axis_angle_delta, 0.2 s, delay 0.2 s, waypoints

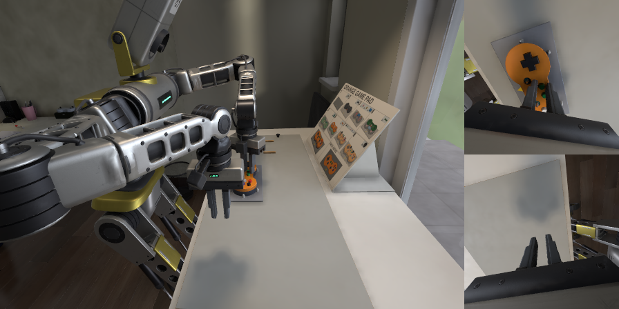R 292 -277 122, 0 0 -100, -100 1 0, 17. L 346 35 57, 0 0 -100, 86 -51 0, 18. Base. Camera 375 -712 470, -10 90 -43, 99 8 -7

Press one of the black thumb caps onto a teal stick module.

right position: 0.0 0.0 0.0; rotation: 0.28 -0.29 -0.92 0.6
left position: 0.0 0.0 0.7; rotation: -0.29 0.12 -0.95 0.5
base: 0.0 0.0 0.0
